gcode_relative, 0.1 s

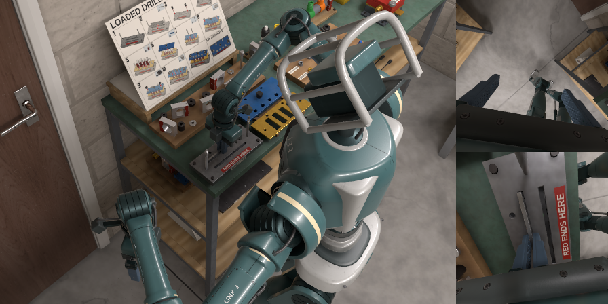R 393 -87 30, 0 0 -100, -99 16 0, 6. L 303 382 186, 0 0 -100, 39 -92 0, 110. Base. Camera -129 747 1286, 31 -52 -79, -83 -56 4

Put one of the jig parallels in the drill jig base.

T1 G91 G1 X0.0 Y0.0 Z0.0 A0.0 B0.0 C0.0 S20.8
